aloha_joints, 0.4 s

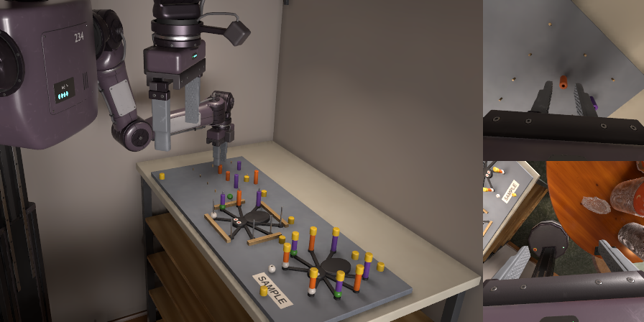R joints -24 146 43 102 -81 49 139, 454 -233 498, 0 0 -100, 0 -100 0, 110. L joints 5 13 53 83 34 -98 79, 284 614 67, 0 0 -100, 24 97 0, 34. Torso joints 841. Base. Camera 694 -865 745, -20 89 -40, 97 24 4
[0.086, 0.233, 0.918, 1.445, 0.585, -1.703, 1.379, 0.31, -0.416, 2.556, 0.752, 1.775, -1.408, 0.857, 2.433, 1.00, 0.841, 0.000, 0.000, 0.000]

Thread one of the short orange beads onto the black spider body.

[0.090, 0.227, 0.919, 1.434, 0.584, -1.686, 1.379, 0.31, -0.416, 2.557, 0.752, 1.774, -1.408, 0.858, 2.433, 1.00, 0.841, 0.000, 0.000, 0.000]
